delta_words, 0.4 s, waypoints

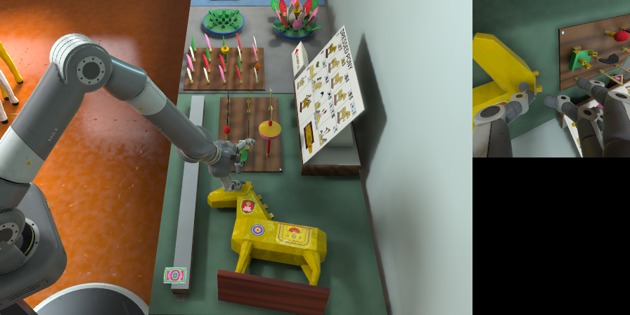R -2 1160 891, 44 84 32, 15 -42 90, 17, tips 0 -44 176, 30 56 179, 0 -4 167, -30 97 176. Base. Camera 1266, -1 78 63, 100 1 0

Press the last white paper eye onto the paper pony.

R right 0 close 6t500506501i500496498m500500500r500500500
